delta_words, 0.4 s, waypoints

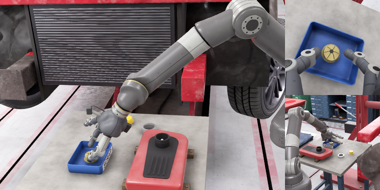R -211 711 1094, -60 80 3, -9 -11 99, 51, tips 0 -38 175, 30 121 160, 0 36 178, -30 120 161. Camera 761, -2 43 90, 100 5 0

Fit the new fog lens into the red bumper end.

R right 63 up 45 away 141 tipnear 2 cw 12 tipright 1 open 1t500500500i500504496m500500499r500506495
